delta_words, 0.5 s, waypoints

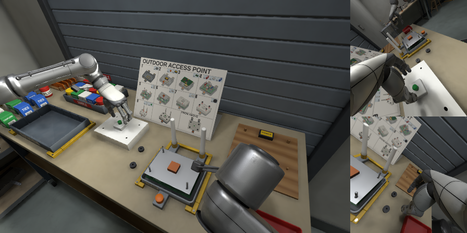R 137 449 252, 0 100 0, 45 0 89, 26, tips 14 22 134, 16 80 136, 7 47 80, -11 43 71. L -271 474 573, 0 100 -1, -88 0 47, 64, tips 12 -10 134, 26 -90 136, 7 -90 135, -11 -43 69. Base. Camera 573, -4 64 77, 100 6 0

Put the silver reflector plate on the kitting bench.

R right 1 close 1t499500500i500499500m500501500r500500499 L right 135 up 10 near 131 tipaway 0 close 2t500499500i500500500m500500500r500500502 B500500500
